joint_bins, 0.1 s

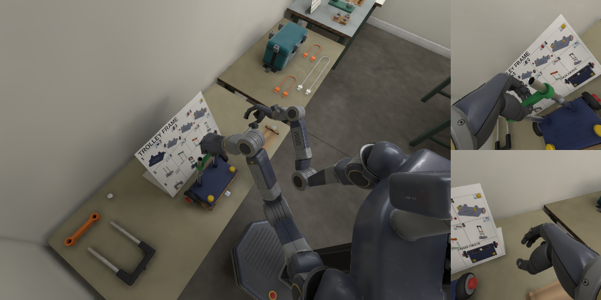R joints 15 24 19 98 24 -79 18, 559 -331 160, 37 53 -76, 82 -58 0, 34, tips 15 22 125, 24 71 125, 6 72 125, -10 40 66, -22 39 60. L joints -49 58 24 83 -45 -93 8, 569 -15 275, 11 11 -99, -99 -3 -12, 11, tips 15 -32 124, 24 -58 125, 6 -58 125, -10 -42 56, -22 -42 51. Torso joints 521. Base. Camera 345 329 1016, 21 -45 -87, -81 -57 10

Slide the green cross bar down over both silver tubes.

128 128 128 128 128 128 128 91 128 128 128 128 128 128 128 128 128 128 128 128 128 128 128 127 121 129 128 130 133 132 0 128 128 128 128 128 128 128 128 128 128 128 128 128 128 128 128 128 128 128
